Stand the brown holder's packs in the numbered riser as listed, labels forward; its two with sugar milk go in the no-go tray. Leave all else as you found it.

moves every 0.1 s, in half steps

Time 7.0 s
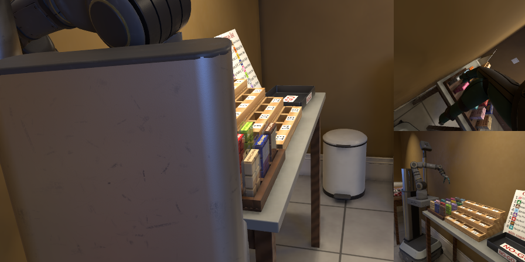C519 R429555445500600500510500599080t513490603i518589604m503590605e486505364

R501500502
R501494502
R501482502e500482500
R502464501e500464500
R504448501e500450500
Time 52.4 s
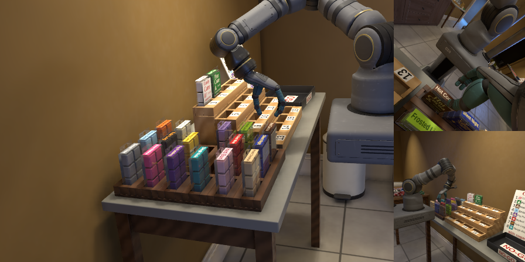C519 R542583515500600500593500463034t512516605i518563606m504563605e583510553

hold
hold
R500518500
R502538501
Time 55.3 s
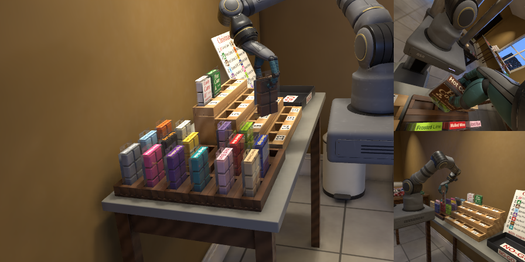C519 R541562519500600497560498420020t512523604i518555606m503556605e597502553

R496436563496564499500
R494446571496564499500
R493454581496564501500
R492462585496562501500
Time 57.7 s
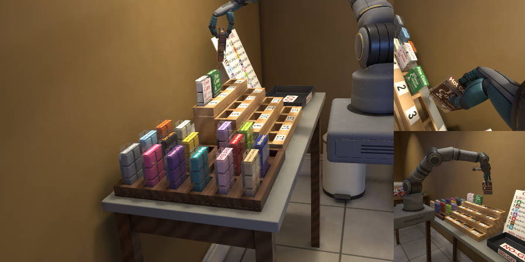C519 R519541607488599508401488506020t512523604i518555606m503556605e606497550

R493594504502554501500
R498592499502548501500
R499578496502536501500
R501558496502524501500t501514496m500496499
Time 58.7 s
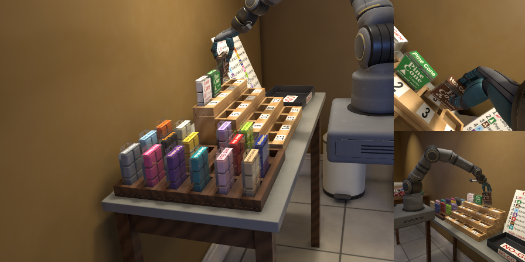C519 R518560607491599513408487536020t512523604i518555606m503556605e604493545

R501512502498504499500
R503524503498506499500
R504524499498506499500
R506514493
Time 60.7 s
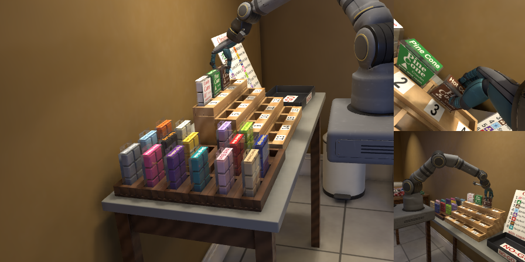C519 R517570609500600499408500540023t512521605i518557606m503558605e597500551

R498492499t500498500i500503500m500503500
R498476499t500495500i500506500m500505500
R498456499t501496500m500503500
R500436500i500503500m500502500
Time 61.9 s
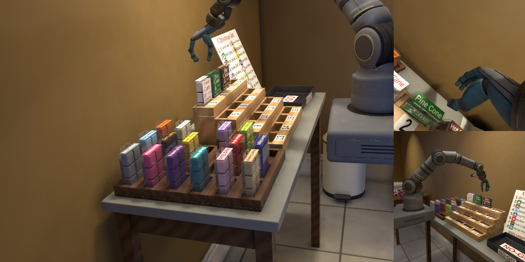C519 R499556593500600499408500539033t512516605i518562606m503562605e588496543

R422526405
R429532402
R434534400
R438536399500498500500
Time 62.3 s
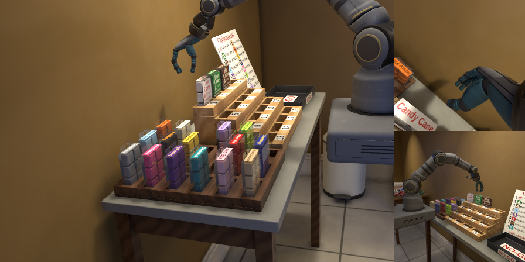C519 R485561575500600499408500539033t512516605i518562606m503562605e580496537

R440538397
R445542396
R447544397
R449546397
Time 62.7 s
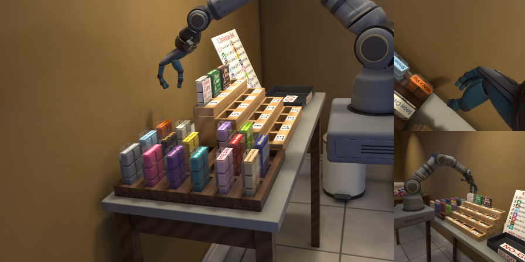C519 R475569556500600499408501538033t512516605i518562606m503562605e572497530

R447544397502498501500
R447544395
R449544395
R452542400
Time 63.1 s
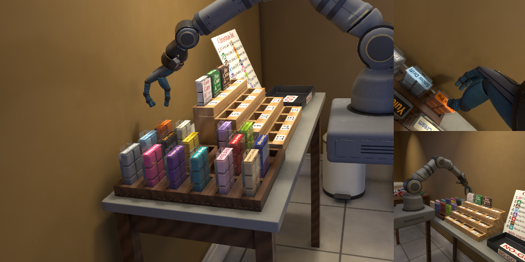C519 R465577537500600500407500537033t512516605i518562606m503562605e563501521

R456540410
R464532426e467532468
R475524446500498500500
R487512472
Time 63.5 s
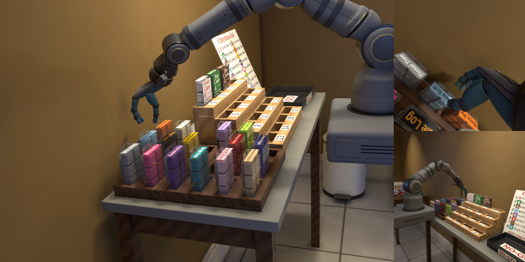C519 R459584523501600500407501537033t512516605i518562606m503562605e556507514

R495504488
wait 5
R501498502
hold
hold
R501500502
hold
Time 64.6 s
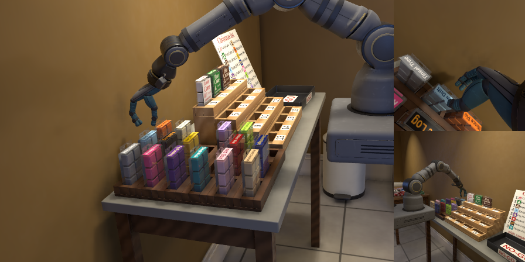C519 R458584521500600500407500537033t512516605i518562606m503562605e556508514

hold
R502516501
R502534501
R502552501
R499556502501500502500
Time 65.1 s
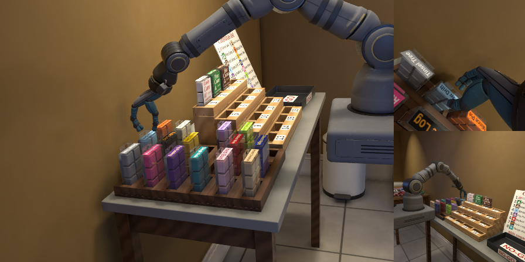C519 R458589521501600500407501537033t512516605i518562606m503562605e555509513

R499552502
R499542502
R500524500
R500510500
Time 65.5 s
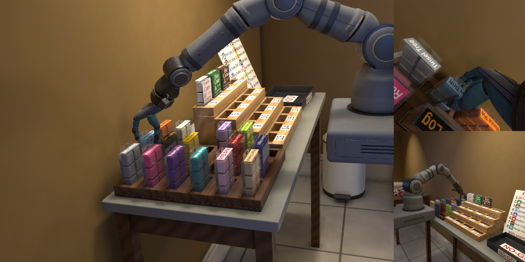C519 R458598521499600500407499537033t512516605i518562606m503562605e552513512

hold
hold
hold
R501498502t500507500i500493500m500495500
Rt500512500i500488500m500489500
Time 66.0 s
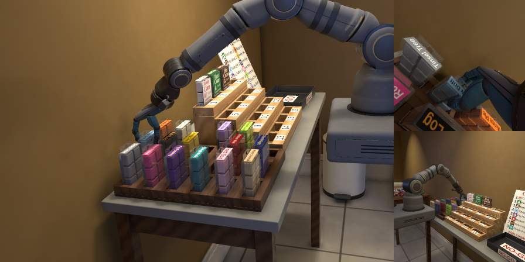C519 R458598521499600500407499537028t512519605i518560606m503560605e552513512

Rt500504500i500497500m500499500
Rt501508498i499495498m500498499
Rt501513496i499493497m500498498
Rt502514496i499491497m500496498
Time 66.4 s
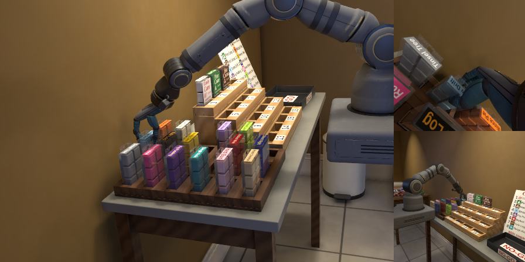C519 R458598521499600500407499537021t513524604i518557605m503557605e552513512

R500486500m500496499
R500464500t501512497i500491498
R501438502498492499500
R501416502498478499500
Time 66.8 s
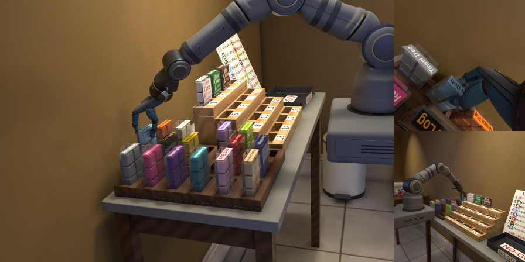C519 R458591521500600500406500534020t513524604i518556605m503557605e554511513

R501402502500464500500
R501394502500454500500
R503394503500450500500
R507394504500446500500
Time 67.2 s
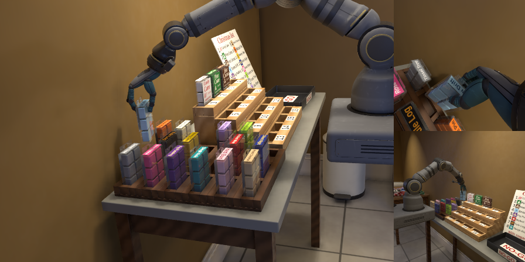C519 R458572522500600500400500507020t512524604i518556605m503557605e560505522

R519404507500442500500
R536414512498438499500
R556432517498436499500
R571448521498434499500
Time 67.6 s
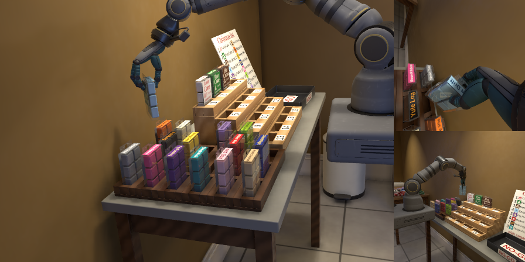C519 R465558524499600500405500469020t512524604i518556605m503557605e566504533

R581462522498434499500
R589472524498436499500e554502560
R593482525498438499500e555504556
R597490526500440500500e555506552
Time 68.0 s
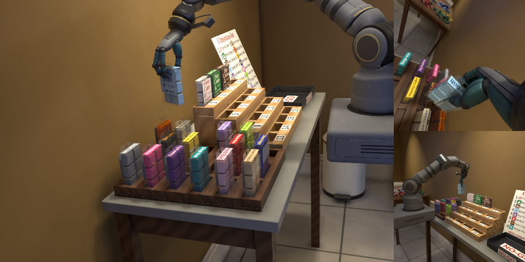C519 R481553528499600500424499434020t512524604i518556605m503557605e576503543

R599498526500442500500
R600504527499444498500
R602508527499444498500
R602510527499446498500
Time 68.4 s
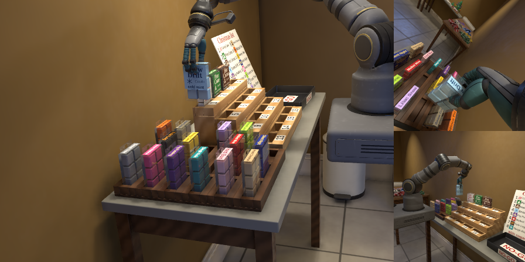C519 R499553533498600500452499412020t512524604i518556605m503557605e586504551

R602512529501446498500
R602512529501446498500
R601516531499446498500
R601518533499446496500
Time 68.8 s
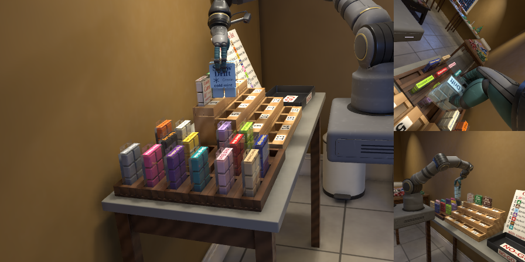C519 R517555538498600499483499401020t512524604i518556605m503557605e596505555

R598518534499444496500
R597520538501444496500
R595522540501444498500
R592526543501444498500
